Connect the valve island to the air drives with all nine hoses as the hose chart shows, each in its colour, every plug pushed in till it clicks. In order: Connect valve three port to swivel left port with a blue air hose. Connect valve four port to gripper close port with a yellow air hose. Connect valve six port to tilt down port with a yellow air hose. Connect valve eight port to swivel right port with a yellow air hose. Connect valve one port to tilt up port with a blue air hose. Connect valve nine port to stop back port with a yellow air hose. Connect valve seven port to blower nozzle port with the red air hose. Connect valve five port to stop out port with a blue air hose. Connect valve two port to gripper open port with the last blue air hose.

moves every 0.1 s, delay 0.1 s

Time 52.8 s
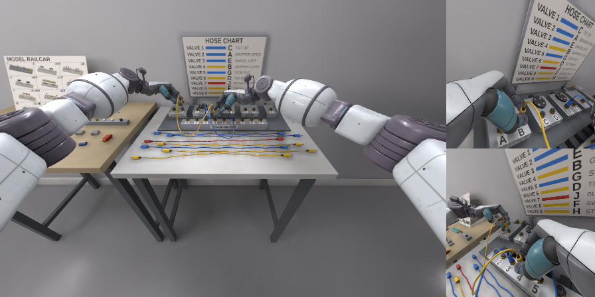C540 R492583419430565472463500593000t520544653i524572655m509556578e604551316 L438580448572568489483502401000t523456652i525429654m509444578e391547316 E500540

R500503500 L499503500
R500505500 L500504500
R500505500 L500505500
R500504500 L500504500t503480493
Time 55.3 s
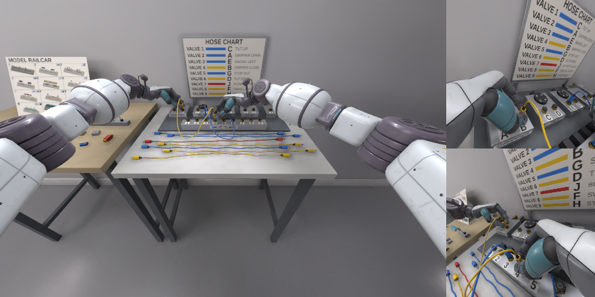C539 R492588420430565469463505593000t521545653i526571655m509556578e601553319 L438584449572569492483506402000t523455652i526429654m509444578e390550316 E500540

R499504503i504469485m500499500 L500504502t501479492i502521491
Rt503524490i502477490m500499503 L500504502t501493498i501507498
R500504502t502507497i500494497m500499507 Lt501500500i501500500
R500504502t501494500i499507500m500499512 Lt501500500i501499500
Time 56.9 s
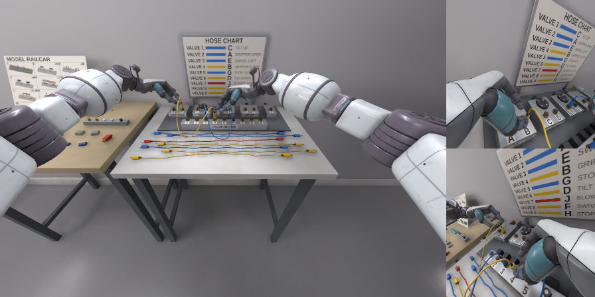C540 R499577423431565468463505593009t522537653i523579655m509554593e603548317 L432575448571570491483505402006t522461652i525423654m509445584e388545314 E500540

R520466501501500497500 L484466490500500503500m500499504
R521474493502502493500 L486472484501499506500m500500503
R522484484502503489500 L490481475501499509500m500500502
R524492477503503485500 L493490467501498513500
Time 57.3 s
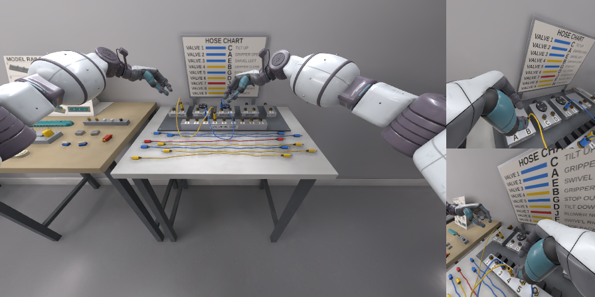C540 R510565421436572472466507594009t521537653i523579655m509555593e611536314 L425561440565576493484504401009t522463653i524422654m509445590e375535307 E500540

R524496472504503483500 L495496462501497516500m500500502e458477465
R524499471504504482500e529466478 L495501460501497516500e463474465
R524500471504504482500 L495502459500498516500m500501502
R524499471504504482500 L496502460500498517500
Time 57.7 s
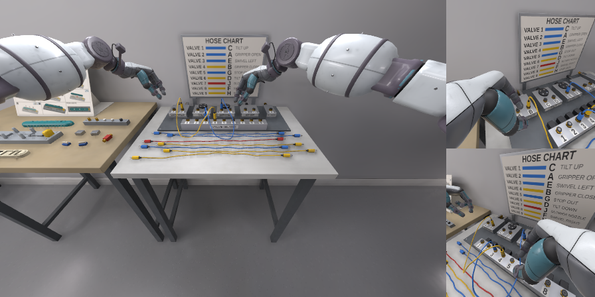C540 R521564409455587480474508596009t521537653i523579655m509555593e623523305 L422561424545589497488503401009t522463653i524422654m509445592e359525292 E500540

R524501471503504482500 L496502461501498517500
R524500472503504482500e515475482 L496502461501498517500
R523500472504503482500e513475483 L496502460500497517500e486482477
R523500472504503482500e511478484 L496502460500497518500
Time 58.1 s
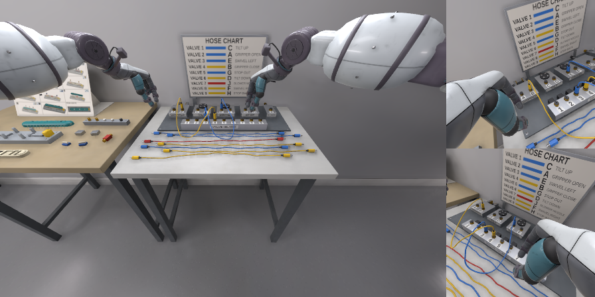C540 R531565398475596487482508598009t521537653i523579655m509555593e629515299 L419563409524597500491502400008t522463653i524422654m509446593e351520282 E500540

R523500471503504482500e509482486 L496502461500497518500
R524501471503504482500e508482486 L497504461500497518500
R523502472503504482500 L496504462499498517500
R522506473503504481500 L496507462499498517500
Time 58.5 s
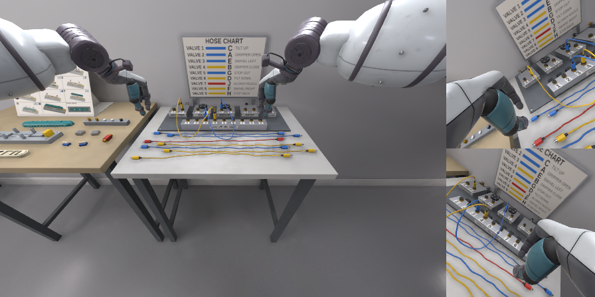C540 R543565386500600494490506599009t521537653i523579655m509555593e635507291 L416564391499600503496503400008t522463653i524422654m509446593e346514273 E500540

R521512474503504481500 L496513463500497518500
R520521476503504482500 L497521466500497518500
R519529478503504482500e497497502 L498528468499497518500e501498501
R518536478503504481500e494499506 L498534469499497518500e503500506
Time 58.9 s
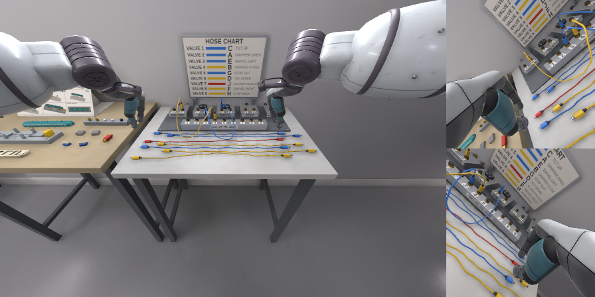C540 R553571375525597499497502600009t521537653i523579655m509555593e637503288 L414571376474596504500504400008t522463653i524422654m509446593e344514269 E500540

R517538479503504481500e491502510 L497536470500496518500e505503511
R516538480503504482500e490505513 L497536472500496517500e507504513
R515535482503504484500e489506514 L498532475499497515500e508504514
R511527486502503488500 L498524482499498512500e506503512
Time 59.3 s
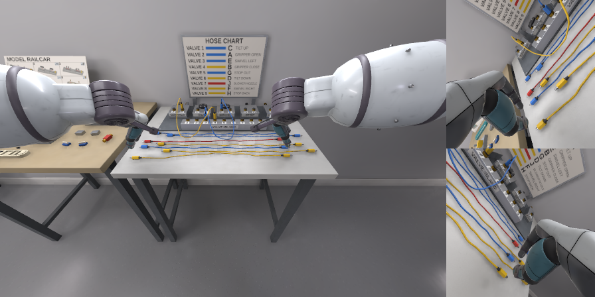C540 R562588365551586502503495600009t521537653i523579655m509555593e634505292 L411586361449586503504505400008t522463653i524422654m509446593e345515272 E500540

R507517491501502492500 L499516489499499508500
R503508496 L500508494499499504500
R501503499499500498500
L500500500
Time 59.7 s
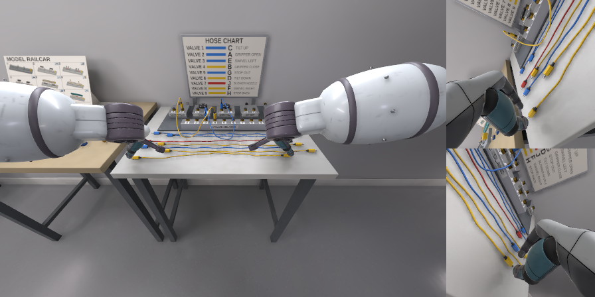C540 R565592362557582503504494600009t521537653i523579655m509555593e632506294 L411590358443582502505506400008t522463653i524422654m509446593e347516274 E500540

hold
R500502500 L500502501
R500507499 L500507500
R500513498 L500513499
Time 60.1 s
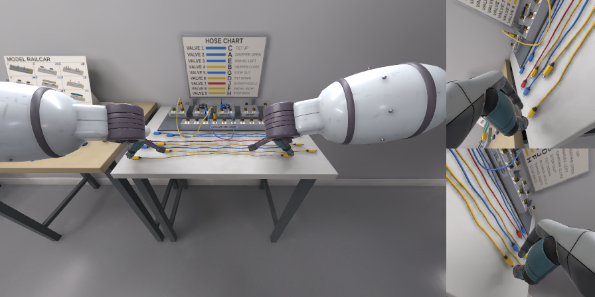C540 R565594362558582502504494600009t521537653i523579655m509555593e631507294 L411591358443582501505505400008t522463653i524422654m509446593e347517275 E500540

R500513495 L500514496
R500511491 L500512492
R500507489 L500508489
R500505489e502500498 L500505489i500499501e499499499
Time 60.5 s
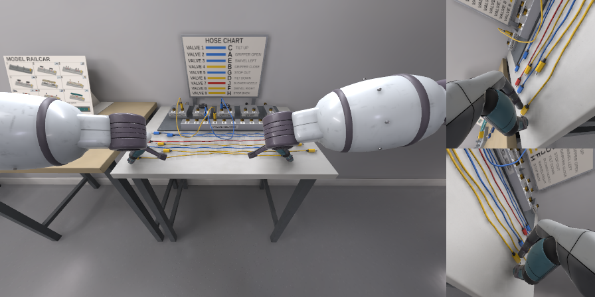C540 R565598359558582502504494600009t521537653i523579655m509555593e632510295 L411596355442582502505505400008t522463653i524422654m509446593e346519275 E500540

R500504493 L501504492e500497499
R500504497 L501503497e500501500
L500503499
Rt502498501
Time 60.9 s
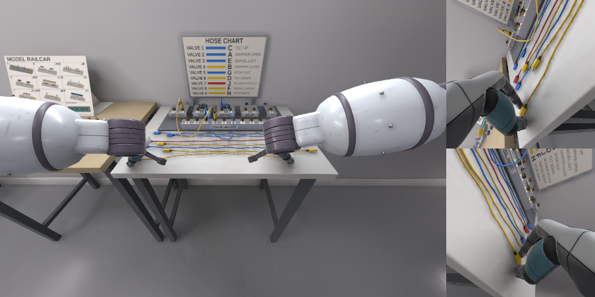C540 R564599357558582502504494600007t520539652i523579655m509555593e632509295 L411597353442582502505505400008t520462653i524420655m509446593e346519275 E500540

Rt502497501
Rt502500501i501497500 Lt501498501i500505500
Rt502503501i501495500 Lt501496501i500507500
Lt501496500i501507499
Rt501505500i500494500 Lt501494500i501508500
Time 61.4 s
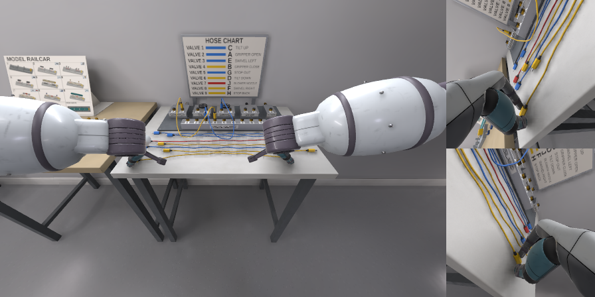C540 R564598357558582502504494600005t520540653i524577655m509555593e632509295 L411597353442582501505505400004t520460654i524425656m509446593e346519275 E500540

Rt501506500i500494500 Lt501494500i501507500
Rt502506500i501494500 Lt501497500i500502500
Rt502502499i501497499 Lt501496499i501505498m500500499
Rt502505498i501494498m500500498 Lt501494498i501507497m500500496
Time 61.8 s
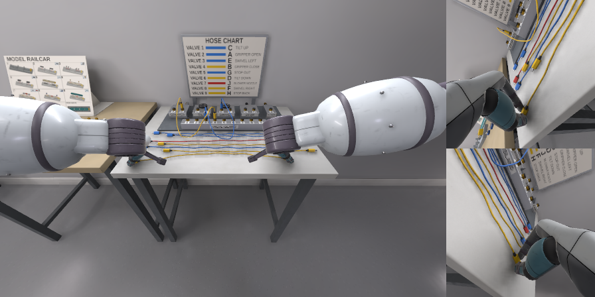C540 R564598357558582503504494600000t520544654i524573656m509555593e632509295 L411597353442582502505506400000t520457654i524428656m509446593e346519275 E500540

Rt502506498i501492497m500499496
Lt501492498i501510498m500500496
Rm500500496 Lm500500496
Rm500500496
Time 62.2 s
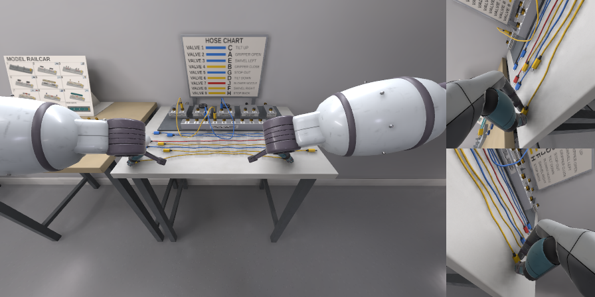C540 R564598357558582503504494600000t520545653i524573655m509554589e632509295 L411597353442582502505506400000t520456654i524429656m509446589e346519274 E500540

Lt502493498m500500496
Rm500500496
hold
R502503496 L501503497
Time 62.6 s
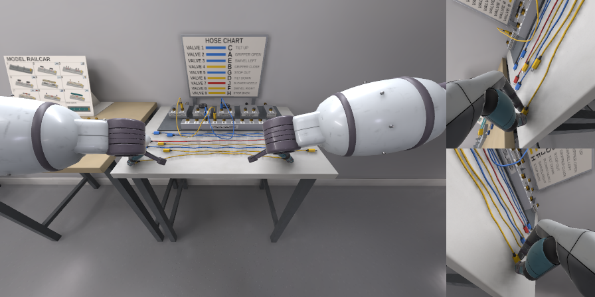C540 R564598357558582503504494600000t520545653i524572655m509554584e632509295 L411597353442582502505506400000t520456654i524429656m509445584e346519275 E500540

R505504490499499500500 L504503493
R511504482 L512503486499501500500
R520504474499498500500e523501477 L521503480499503500500
R525504472499498500500e529507471 L525503479499504500500
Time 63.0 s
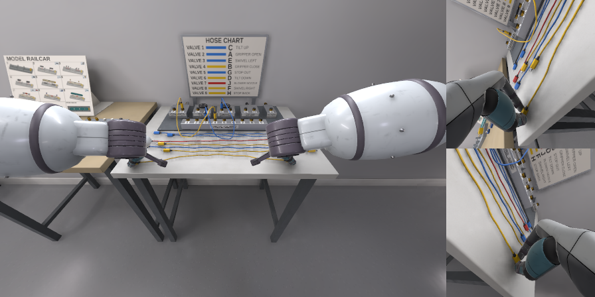C540 R567598351558582503503494600000t520545653i524572655m509554583e638510289 L415597349442582502504506400000t520456653i524429656m509446583e347519276 E500540

R523504474499498500500e531518470 L524503482
R518504481e524520476 L517503487499501500500
R511504489499500500500e514510485 L510503492
R506504494t501503499i501496499 L505503496t501496499i501504499
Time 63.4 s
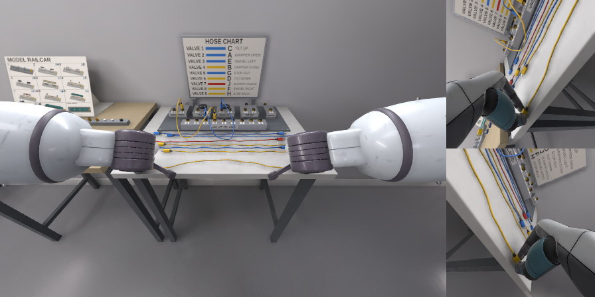C540 R575599342557582505500493600000t520545653i524572655m509554583e647516279 L423597343442582505500506400000t520456653i524429656m509446583e350519280 E500540

Rt501500500i500499500 Lt500501500i500501500
Rt500499500i500500499 Li500499500
Rt500499500i500501500 Lt500501500
Rt500499500 Lt500501500
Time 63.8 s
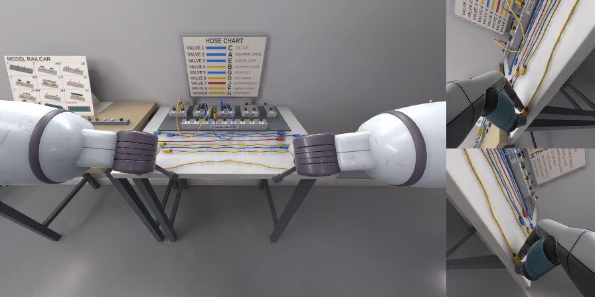C540 R576598341557582505500494600000t520544653i524574655m509554583e648516278 L424597342443582504501506400000t520457653i524428657m509446583e351518281 E500540

Rt500498500i500501500 Lt500502500i500499500
Rt500494500i499505500m500500501 Lt501505500i500496499m500500501
Rt501494500i499506500m500499504 Lt501507500i499490498m500500505
Ri499507500m500500506 Li499490498m500500503
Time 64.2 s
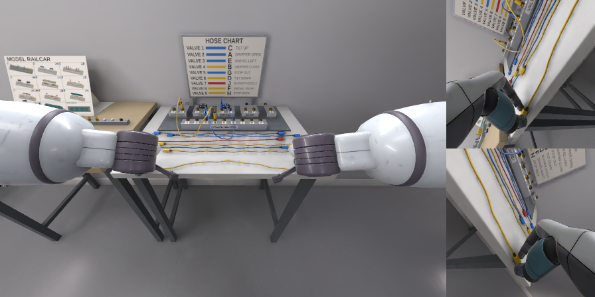C540 R576599341557582505500494600004t520540653i524575655m509554584e648516279 L424597342442582504501506400004t520460653i524426656m509446584e350518281 E500540

Ri499507500m500500506 Lt501502500i499492498m500500503
Rm500501504 Lt501499500m500500503
Ri499505501m500500503 Li500499500
Rm500500502 Li500503501m500500503
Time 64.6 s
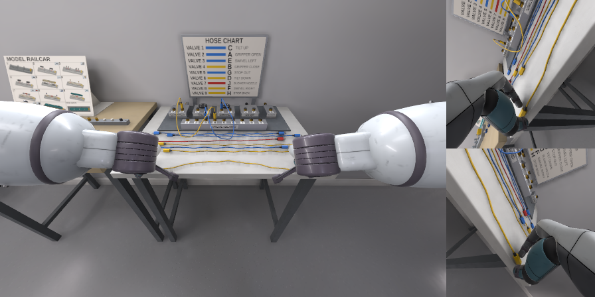C540 R576599341558582505500494600009t521538653i523579654m509554591e648516278 L424598342443582504501505400012t521463653i523417653m509446589e350518281 E500540

Rm500500502 Li500504502m500500503
Li500505501
hold
Ri500502501 Li500504500
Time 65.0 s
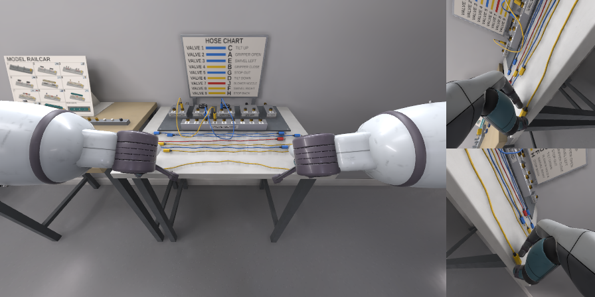C540 R576599341558582505500494600010t521537653i523581654m509554593e648516278 L424597342443582504500505400009t521463653i523420655m509446592e350518281 E500540

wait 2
Ri500501501 Li500503499
hold
R500503500501500499500 L500502499502500501500
R499503499505501496500 L501502498505499504500i500502499
R498504498509502494500 L502502497508499506500
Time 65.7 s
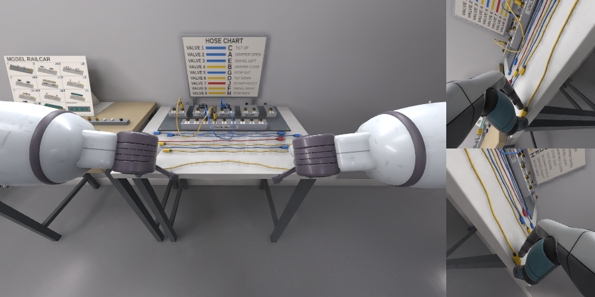C540 R576599341559581506500492600010t521537653i523580655m509554593e647516280 L424597341442581506501508400008t521463653i523423655m509446592e351519282 E500540

R498503498511502492500 L503502497511499508500i500499500e515500519
R497503496512502491500i500498499 L503502496512498509500
R496504496513502491500 L503503496513498509500i500498501
R496505496511502492500 L503505496512498508500e524502525
